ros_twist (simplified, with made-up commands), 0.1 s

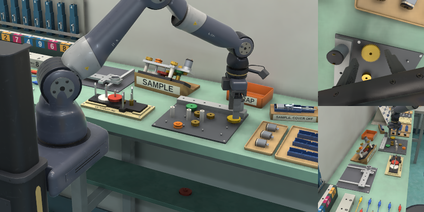R 451 -395 45, 0 0 -100, -87 -50 0, 60. Base. Camera -1055 -851 782, 82 39 -42, 44 -90 1

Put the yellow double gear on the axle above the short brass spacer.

twist: {linear: {x: -0.002, y: -0.003, z: -0.004}, angular: {x: 0.00, y: 0.00, z: 0.00}}
gripper: {position: 0.060}
cmd_vel: {linear: {x: 0.000, y: 0.000}, angular: {z: 0.00}}
